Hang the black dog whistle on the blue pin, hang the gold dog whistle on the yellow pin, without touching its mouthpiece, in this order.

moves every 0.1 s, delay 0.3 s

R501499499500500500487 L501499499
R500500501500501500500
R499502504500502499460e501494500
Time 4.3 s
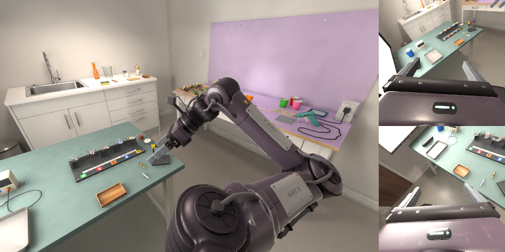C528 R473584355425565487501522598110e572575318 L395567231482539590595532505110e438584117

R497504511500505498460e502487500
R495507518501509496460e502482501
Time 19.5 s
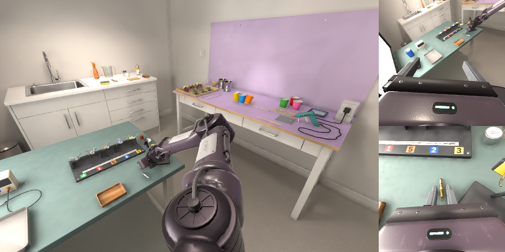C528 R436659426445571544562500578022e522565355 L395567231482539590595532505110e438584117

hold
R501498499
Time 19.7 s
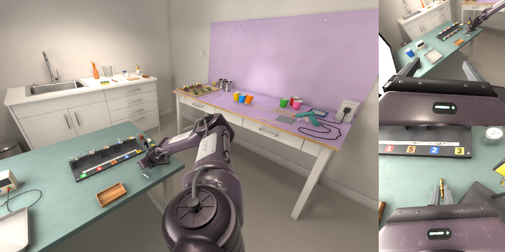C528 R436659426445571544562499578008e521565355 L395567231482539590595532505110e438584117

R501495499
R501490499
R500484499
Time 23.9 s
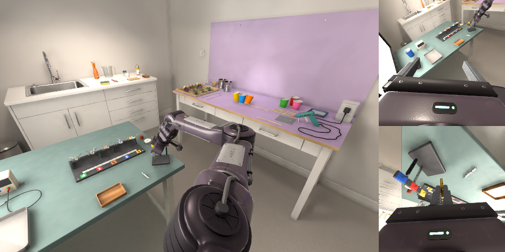C528 R454639424455584530473519406007e538571350 L395567231482539590595532505110e438584117

R498499501485526507500
R497499502486525507500
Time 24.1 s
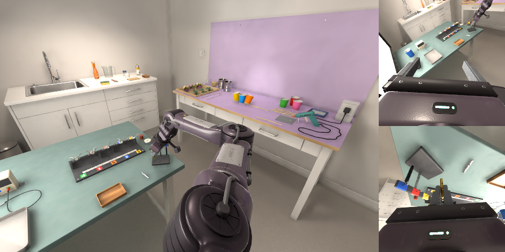C528 R454639423456585529455507411007e537571350 L395567231482539590595532505110e438584117

R498500502487522506500
R498500503490517504500
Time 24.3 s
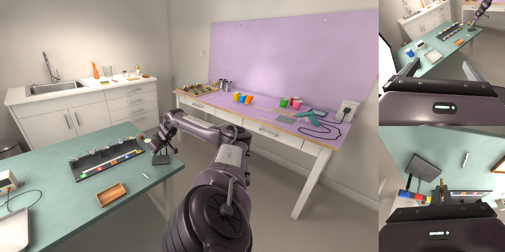C528 R454640424457586527438494422007e535572350 L395568231482539590595532505110e438584117

R499501505494512503500
R499502506497506502500
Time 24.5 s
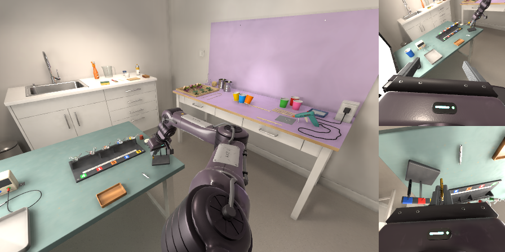C528 R453640424458587526425483436007e533572351 L395568231482539590595532505110e439584117

R500503505
R500502503
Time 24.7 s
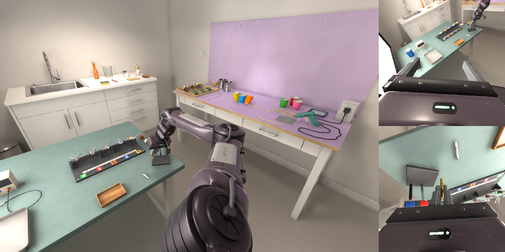C528 R453640425459588525419477446007e531572352 L395568231482539590595532505110e439584117

R500501502
R500499500500501500500
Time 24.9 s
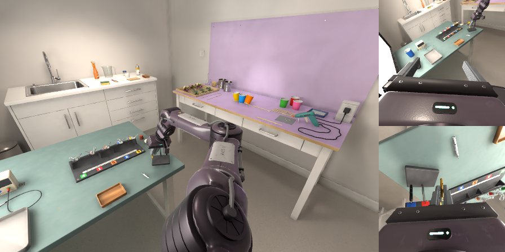C528 R453641427458587525417475450007e529571353 L395568231482539590595532505110e439584117

R501499499
hold
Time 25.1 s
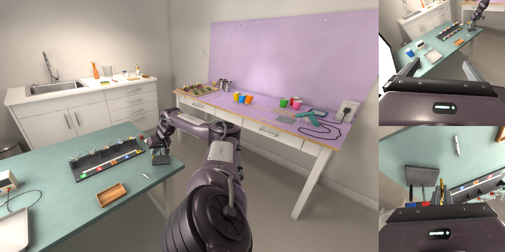C528 R453642428458587525417475450007e528570353 L395568231482539590595532505110e439584116

R501499499
hold
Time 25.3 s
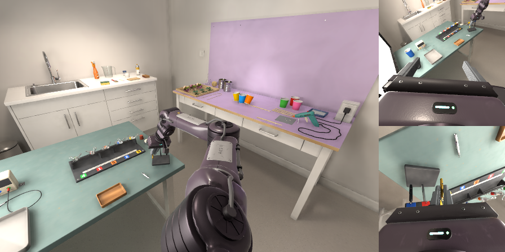C528 R452642428459588525417475450007e528570353 L395568231482539590595532505110e439584116

hold
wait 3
R501499500
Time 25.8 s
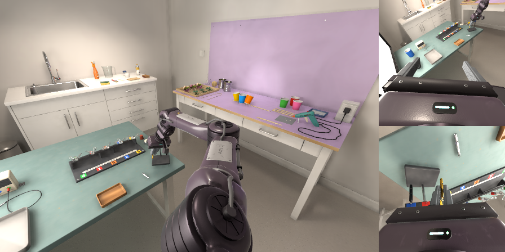C528 R452642428459588525417475450007e528570353 L395568231482539590595532505110e439584116

R500499502
R500500503
R501501503
R500500502
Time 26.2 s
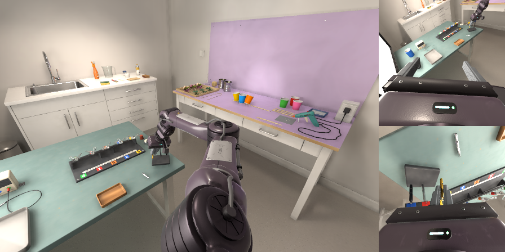C528 R452642429459588525417475450007e527570353 L395568231482539590595532505110e439584116

R500500502
R501501502502500500500
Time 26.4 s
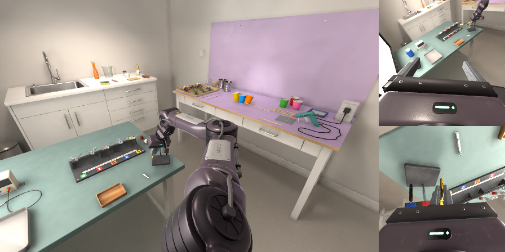C528 R452643430459588525417475450007e526569354 L395568231482539590595532505110e439584116

R501501502504500500500
R501501503508499500500
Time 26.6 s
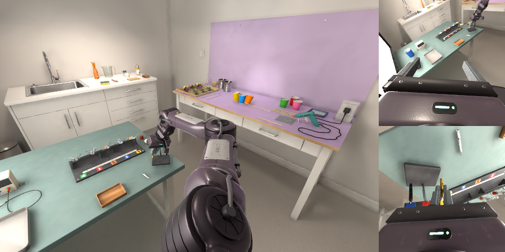C528 R452643430459588525417475450007e525569354 L395568231482539590595532505110e439584116

R501502504511499500500
R501501504513500499500
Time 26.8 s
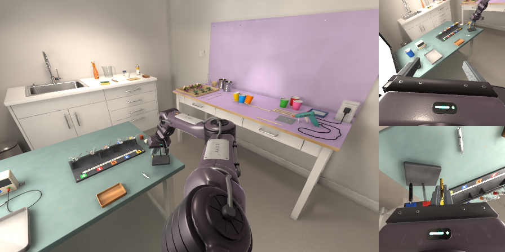C528 R452644431459587526417476450007e525569354 L395568231483539590595532505110e439584116

R501500504513500499500
R500499504513500499500
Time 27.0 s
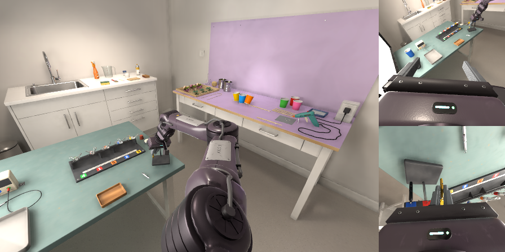C528 R452644432459585532417480447007e527569353 L395568231483539590595532505110e439584116

R500499503512500499500
R501499502509500500500
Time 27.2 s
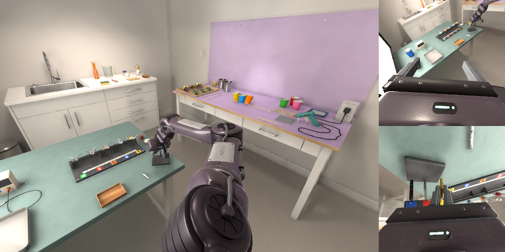C528 R452645433460582540417486446007e530571352 L395568231483539590595532505110e439584116

R501499501506500500500
hold
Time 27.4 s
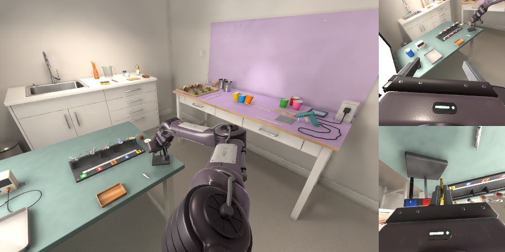C528 R452645434460578548417492445007e533572351 L395568231482539590595532505110e439584117

hold
hold
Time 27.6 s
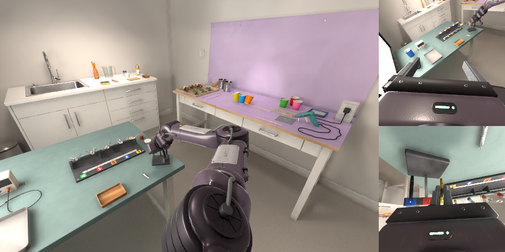C528 R452645435460575552417495444007e535573351 L395568231483539590595532505110e439584117

R501499499500500500513
Re499503500
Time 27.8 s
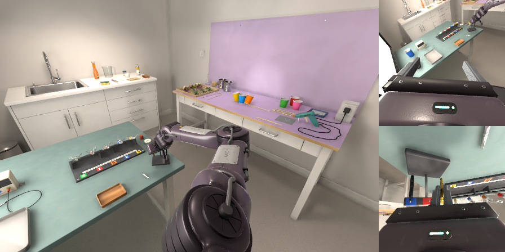C528 R452645435461575553417496444007e535573350 L395568231482539590595532505110e439584117

hold
hold
hold
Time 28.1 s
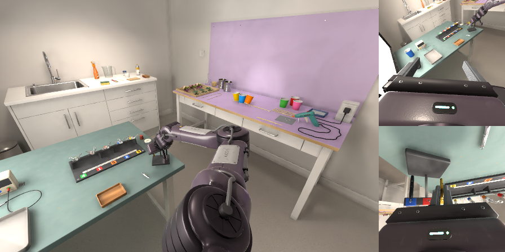C528 R452645435461575553417496444007e535573350 L395568231482539590595532505110e439584117

hold
R502498497
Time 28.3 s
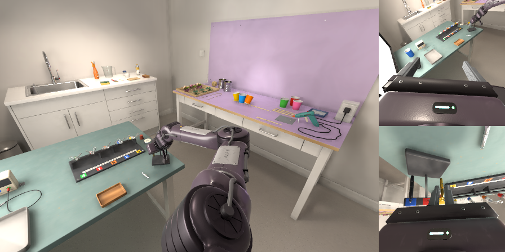C528 R452645435461575553417496444019e535573350 L395568231482539590595532505110e438584117

R504496493
R508493486
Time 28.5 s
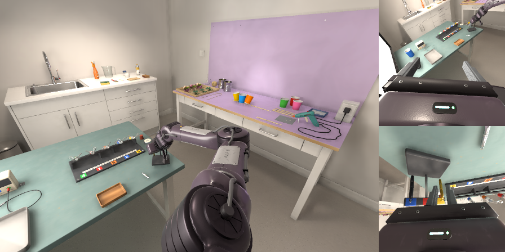C528 R452645435461575553417496444020e535573350 L395568231482539590595532505110e438584117

R513491477
R517485471500500500514
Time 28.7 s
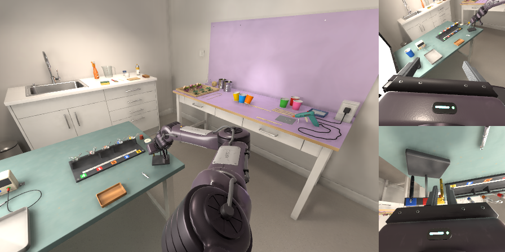C528 R452645434461575553417496444020e535574350 L395568231483539590595532505110e439584117

R519476467
R518472468500500500526
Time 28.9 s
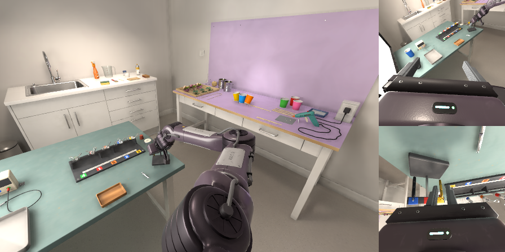C528 R454643431461575553417496444020e539575348 L395568231483539590595532505110e439584116

R515474473
R511479480500500500525e514505488
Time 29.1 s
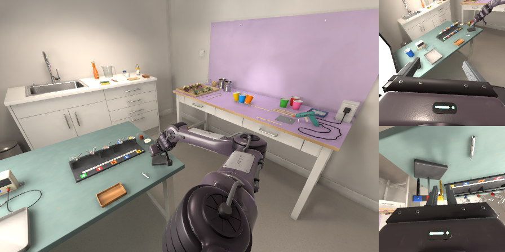C528 R458640424461575553417496444020e545576345 L395567231483539590595532505110e438584117

R507486487e507505493
R504492493
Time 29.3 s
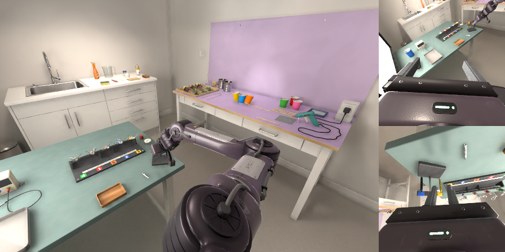C528 R462633418461575554417496444032e551578340 L395568231483539590595532505110e438584117

hold
hold
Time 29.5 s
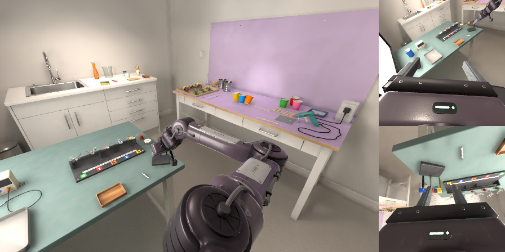C528 R464629414460574554417496444050e555579338 L395568231483539590595532505110e438584117

hold
hold
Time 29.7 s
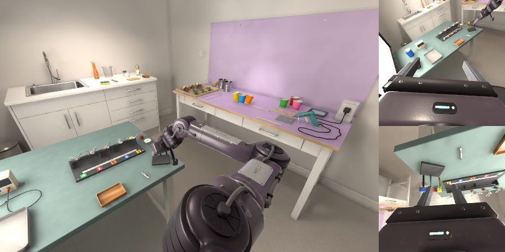C528 R464628413461575554417496444050e556579336 L395567231483539590595532505110e438584117

hold
hold
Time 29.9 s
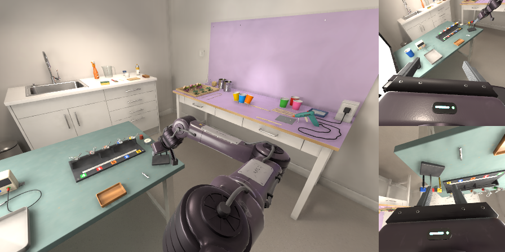C528 R464628413461575554417496444050e556579336 L395567231483539590595532505110e438584117

hold
hold
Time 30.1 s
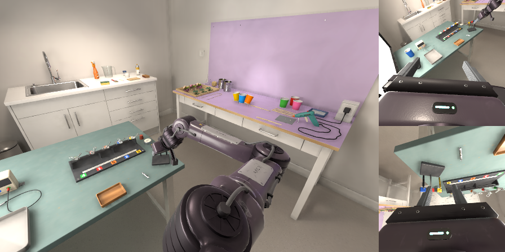C528 R464628413461575553417496444050e556579336 L395567231483539590595532505110e438584117

hold
hold
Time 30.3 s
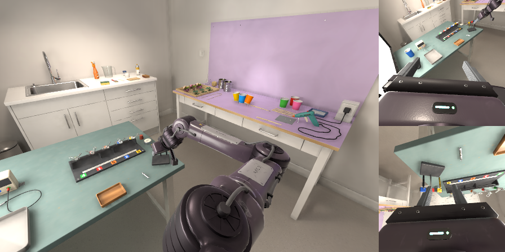C528 R464628413461575553417496444050e556579336 L395567231483539590595532505110e438584117

hold
hold
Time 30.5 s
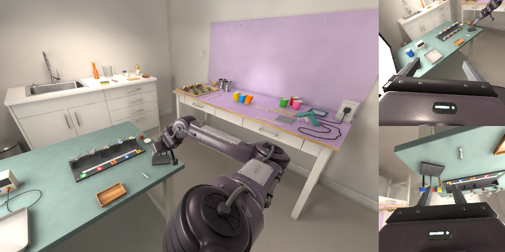C528 R464628413461575553417496444050e556579336 L395567231483539590595532505110e438584117

done
